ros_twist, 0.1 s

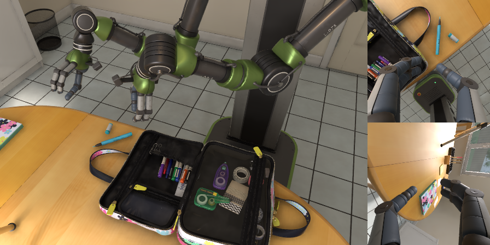R 488 -561 112, 88 0 -47, 47 8 88, 47, tips 0 -33 146, 12 31 147, -12 32 147. L 484 -295 120, 22 -17 -96, -69 -73 -3, 30, tips 0 24 145, 12 -22 146, -12 -23 146. Camera 991 77 715, -63 -28 -72, -40 92 0

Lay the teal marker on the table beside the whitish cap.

right_twist: {linear: {x: 0.000, y: 0.000, z: 0.000}, angular: {x: 0.00, y: 0.00, z: 0.00}}
right_gripper: {position: 0.047}
right_thumb: {thumb_x: 0.000, thumb_y: 0.000, thumb_z: 0.000}
right_index: {index_x: 0.000, index_y: 0.000, index_z: 0.000}
right_middle: {middle_x: 0.000, middle_y: 0.000, middle_z: 0.000}
left_twist: {linear: {x: -0.056, y: 0.166, z: 0.121}, angular: {x: -0.34, y: -0.34, z: -0.03}}
left_gripper: {position: 0.030}
left_thumb: {thumb_x: 0.000, thumb_y: 0.000, thumb_z: 0.000}
left_index: {index_x: 0.000, index_y: 0.000, index_z: 0.000}
left_middle: {middle_x: 0.000, middle_y: 0.000, middle_z: 0.000}
